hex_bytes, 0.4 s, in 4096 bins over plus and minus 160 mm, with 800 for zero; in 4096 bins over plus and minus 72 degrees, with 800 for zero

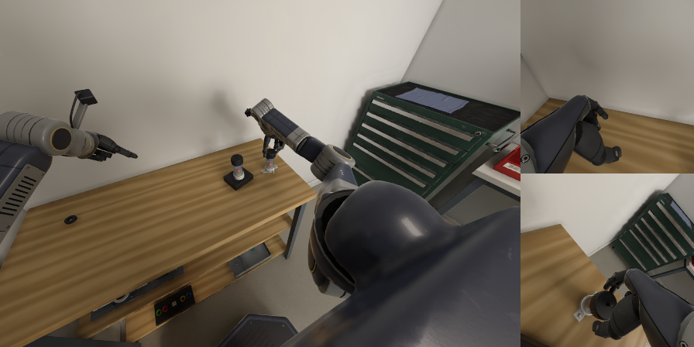R 50 496 655, -14 98 -14, 70 20 69, 60, tips 15 9 125, 24 84 125, 7 84 125, -10 41 64, -22 39 57. L -419 329 435, 31 82 48, 86 -3 -51, 37, tips 15 -11 125, 15 -82 125, 7 -43 74, -10 -40 66, -21 -39 59. Base. Head -41 44. Camera 604, 0 70 72, 100 0 0

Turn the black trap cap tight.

8167FB8057F970933E60E8008008008008008008008008008017F381580380580D8008008008008008009CE800800800800800800800800800800800800800800800800800800800800
